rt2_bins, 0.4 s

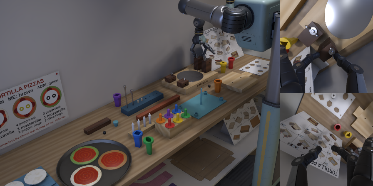R 476 -352 322, 0 0 -100, -64 77 0, 25, tips 0 -22 144, 23 101 131, 0 21 146, -23 98 133. L 523 -69 156, -1 -1 -100, 70 71 -2, 36, tips 0 29 145, 23 -103 129, 0 -25 147, -23 -103 129. Base. Camera -748 1541 949, 68 -56 -47, -66 -75 -8

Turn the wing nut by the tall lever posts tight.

0 128 128 128 128 128 128 202 128 128 128 128 128 128 128 128 128 128 128 128 115 115 128 128 128 128 182 128 127 128 128 128 128 128 128 128 128 128 128 128 128 128
